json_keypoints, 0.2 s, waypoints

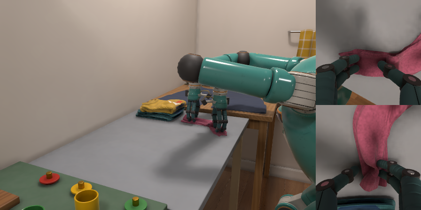R 555 -26 22, 1 0 -100, -9 100 0, 35, tips 0 -27 145, 12 25 146, -12 26 147. L 408 41 20, 1 1 -100, 66 -75 0, 36, tips 0 27 145, 12 -26 146, -12 -26 146. Base. Camera 16 1133 425, 52 -81 -26, -84 -54 -1
{"right": {"points": [553.7, -25.9, 141.9, 557.1, -53.2, 21.8, 551.9, 2.0, 21.9], "thumb": [0.0, -27.1, 145.5], "index": [11.5, 25.1, 146.2], "middle": [-11.5, 25.7, 146.6]}, "left": {"points": [407.1, 39.9, 140.2, 426.7, 20.4, 20.1, 389.7, 62.5, 20.3], "thumb": [0.0, 27.2, 145.3], "index": [11.5, -25.9, 146.3], "middle": [-11.5, -25.9, 146.1]}, "base": [0.0, 0.0, 0.000]}

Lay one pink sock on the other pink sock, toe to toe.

{"right": {"points": [553.7, -25.9, 141.3, 557.0, -52.6, 21.3, 552.0, 1.5, 21.4], "thumb": [0.0, -26.3, 145.2], "index": [11.5, 25.4, 146.1], "middle": [-11.5, 25.2, 146.5]}, "left": {"points": [406.4, 41.3, 139.2, 426.5, 21.2, 19.1, 388.5, 64.5, 19.3], "index": [11.5, -24.8, 146.3], "middle": [-11.5, -26.7, 146.2]}}
